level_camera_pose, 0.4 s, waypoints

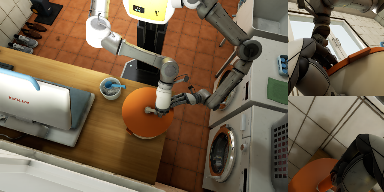R 117 836 265, -2 99 -10, -18 -10 -98, 0, tips 23 48 87, 18 57 136, 7 47 80, -11 44 71. L 172 930 341, -89 27 -36, 26 96 9, 55, tips 13 -15 133, 25 -86 135, 6 -87 135, -11 -87 131. Camera 1117, 3 92 38, 100 -3 0
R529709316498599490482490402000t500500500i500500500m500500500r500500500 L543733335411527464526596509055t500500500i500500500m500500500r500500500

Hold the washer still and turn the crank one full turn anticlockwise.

R527709333498600490482490402000i500497499 L543735335411530464528596511040i498516498m500514497
